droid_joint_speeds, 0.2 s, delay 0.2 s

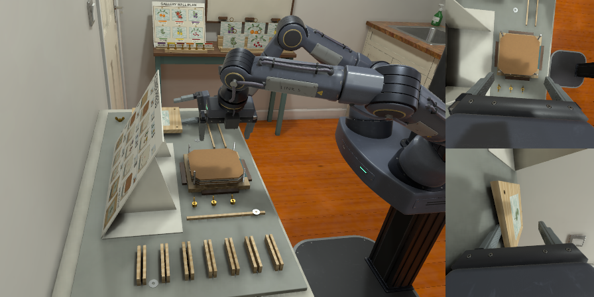R joints 1 65 -29 83 -18 -53 -75, 732 -318 64, 98 1 -18, 18 0 98, 80. L joints 5 59 37 46 -30 82 -69, 640 85 196, 0 -37 -93, -100 -1 0, 110. Torso joints 533. Base. Camera 810 868 656, -18 -83 -53, -98 17 7

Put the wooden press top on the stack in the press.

[0.00, 0.00, 0.00, 0.00, -0.01, 0.01, 0.00, 0.62, 0.00, -0.01, 0.00, 0.01, 0.00, -0.01, 0.00, 0.00, 0.000, 0.000, 0.000, 0.00]
